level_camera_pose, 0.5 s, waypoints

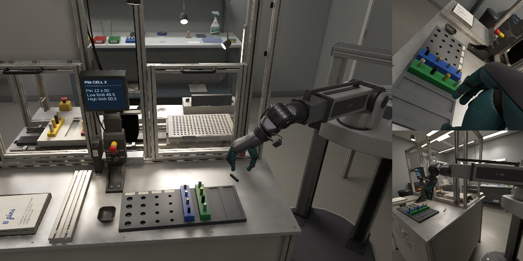R 174 659 921, 0 100 -1, -100 1 7, 40, tips 15 20 122, 21 75 123, 4 75 123, -12 75 119, -28 77 107. Base. Camera 1718, 1 49 87, 100 -2 0
R544665480500600499400501507040t500500500i500500500m500500500r500500500l500500500 B500500500

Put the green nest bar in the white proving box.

R510681472500600497401500488040t500499500
